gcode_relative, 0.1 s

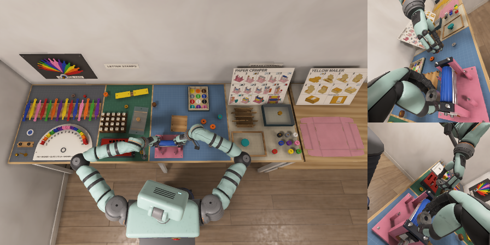R 447 -87 194, -1 1 -100, 4 100 1, 19, tips 11 24 104, 19 56 105, 5 54 105. L 443 70 197, 0 -2 -100, -64 77 -2, 20, tips 13 -24 104, 20 -57 105, 5 -56 105. Base. Camera 101 -101 1420, 37 -1 -93, -1 -100 0

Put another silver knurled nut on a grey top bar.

T1 G91 G1 X1.1 Y2.1 Z-0.3 A-0.2 B0.1 C0.0 S4.1
T2 G91 G1 X1.1 Y2.1 Z-0.6 A-0.2 B0.1 C0.0 S4.9
M100 (base) 0.3 0.7 0.0
